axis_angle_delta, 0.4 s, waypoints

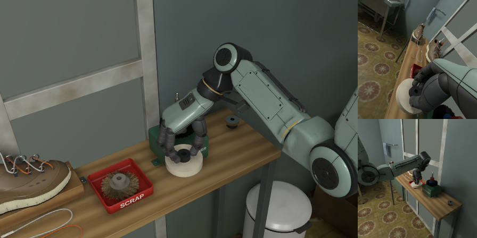R 516 82 130, 1 0 -100, 33 94 0, 27, tips 19 32 148, 31 77 150, 8 79 149, -13 49 72. Camera -111 525 827, 65 -45 -61, -58 -82 -2

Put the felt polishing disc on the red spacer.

position: 2.8 -2.2 9.2; rotation: -0.03 0.04 -1.00 1.9; gripper: 1.1; thumb: 0.3 1.4 -0.3; index: -0.1 -0.7 -0.2; middle: 0.0 -0.5 -0.2; ring: 0.0 0.2 -0.4
